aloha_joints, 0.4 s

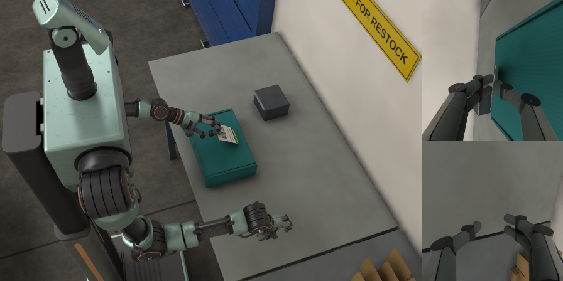R joints 4 -1 92 6 -70 -13, 538 -200 105, 42 12 -90, 88 18 44, 38, tips 0 -28 146, 12 27 147, -12 27 146. L joints -32 9 112 40 -21 -26, 427 216 148, 84 -25 -48, -51 -5 -86, 0, tips 0 9 145, 12 -5 146, -12 -7 147. Torso joints 884. Base. Camera 194 -727 1475, 13 56 -82, 98 -22 0
[-0.566, 0.156, 1.949, 0.705, -0.373, -0.453, 0.00, 0.000, 0.009, 0.145, 0.012, -0.005, 0.146, -0.012, -0.007, 0.147, 0.066, -0.024, 1.601, 0.109, -1.228, -0.231, 0.30, 0.000, -0.028, 0.146, 0.012, 0.027, 0.147, -0.012, 0.027, 0.146, 0.884, 0.000, 0.000, 0.000]

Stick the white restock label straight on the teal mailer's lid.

[-0.573, 0.149, 1.916, 0.644, -0.451, -0.370, 0.00, 0.000, 0.006, 0.143, 0.012, -0.003, 0.145, -0.012, -0.005, 0.145, 0.067, -0.024, 1.599, 0.109, -1.227, -0.231, 0.31, 0.000, -0.029, 0.146, 0.012, 0.028, 0.147, -0.012, 0.027, 0.146, 0.884, 0.000, 0.000, 0.000]
